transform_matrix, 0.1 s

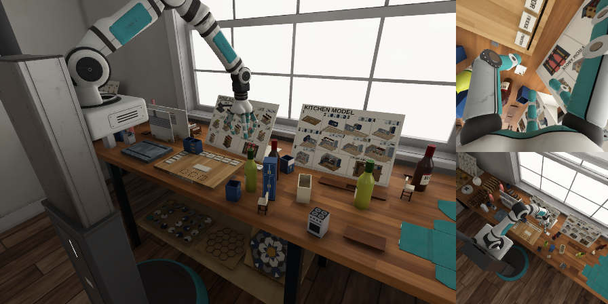R 588 -204 183, -1 1 -100, 86 -51 -1, 70, tips 0 -43 147, 112 -36 129, 25 35 147, -25 35 147, -113 -37 129. Base. Camera -320 -803 614, 71 54 -45, 58 -81 -6
matrix: 0.514 0.858 -0.012 0.588 0.858 -0.514 0.008 -0.204 0.001 -0.014 -1.000 0.183; gripper: 0.070; thumb: 0.000 -0.043 0.147; index: 0.112 -0.036 0.129; middle: 0.025 0.035 0.147; ring: -0.025 0.035 0.147; little: -0.113 -0.037 0.129
base: 0.000 0.000 0.000

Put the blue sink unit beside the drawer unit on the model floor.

matrix: 0.697 0.717 -0.013 0.590 0.717 -0.697 0.014 -0.218 0.001 -0.019 -1.000 0.186; index: 0.113 -0.037 0.129; little: -0.112 -0.036 0.129
